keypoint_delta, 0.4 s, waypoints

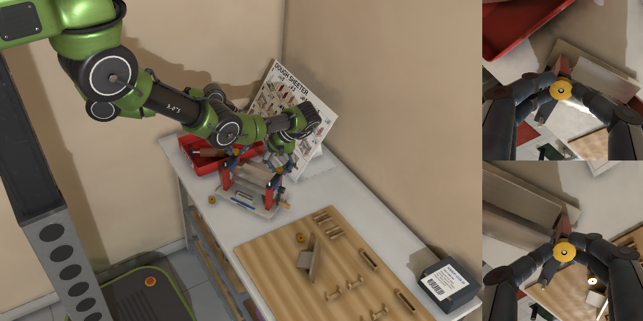R 124 1072 1089, 0 100 0, 100 0 -3, 17, tips 0 -18 145, 12 15 146, -12 17 146. L -22 1071 1181, 0 100 0, 98 0 -18, 17, tips 0 18 144, 12 -16 146, -12 -18 146. Base. Camera 1223, 0 69 73, 100 0 0

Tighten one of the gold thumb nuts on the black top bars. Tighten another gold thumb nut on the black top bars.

R501499500525500517476500483t500515494i500491497m500490496 L498500498474500487529500514t500488495i500508498m500509497 B500500500
